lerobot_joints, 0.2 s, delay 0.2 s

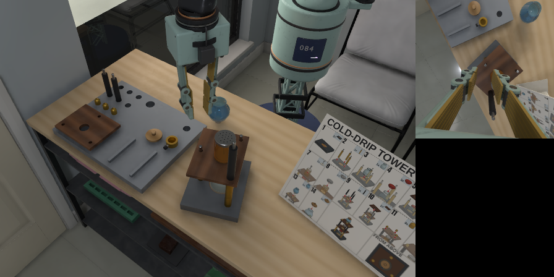R joints 28 41 81 1 57 -56, 814 -410 1158, 1 0 -100, -47 89 0, 37. Torso joints 223. Base. Camera 1480 -335 1774, -67 -5 -74, -8 100 1
{"j1.pos": 27.8, "j2.pos": 41.1, "j3.pos": 81.4, "j4.pos": 0.6, "j5.pos": 56.9, "j6.pos": -55.9, "grip.pos": 21, "t1.pos": 222.7, "forward.pos": 0.0, "left.pos": 0.0, "turn_left.pos": 0.0}

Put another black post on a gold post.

{"j1.pos": 35.3, "j2.pos": 40.6, "j3.pos": 87.1, "j4.pos": 0.0, "j5.pos": 52.0, "j6.pos": -63.0, "grip.pos": 21, "t1.pos": 222.8, "forward.pos": 0.2, "left.pos": 0.2, "turn_left.pos": 0.0}
